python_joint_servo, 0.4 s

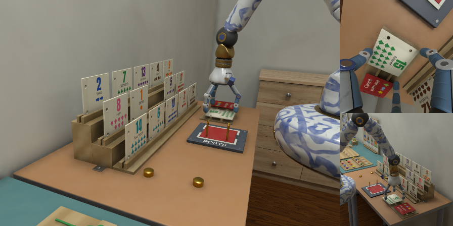R joints 36 33 10 118 -11 29 -19, 420 -190 45, 1 0 -100, 100 1 1, 115, tips 0 -65 147, 57 33 147, -57 32 147. Torso joints 499. Base. Camera 277 701 301, 34 -89 -31, -93 -37 5
arm.servo_j([0.633, 0.583, 0.175, 2.055, -0.192, 0.507, -0.326])
arm.gripper.move(0.115)
arm.move_thumb(0.000, -0.065, 0.147)
arm.move_index(0.057, 0.033, 0.147)
arm.move_middle(-0.057, 0.032, 0.147)
torso.move(0.499)
base.move(0.000, 0.000, 0.000)

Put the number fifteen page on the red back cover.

arm.servo_j([0.634, 0.586, 0.175, 2.051, -0.191, 0.512, -0.326])
arm.gripper.move(0.130)
arm.move_thumb(0.000, -0.073, 0.147)
arm.move_index(0.064, 0.037, 0.147)
arm.move_middle(-0.064, 0.037, 0.147)
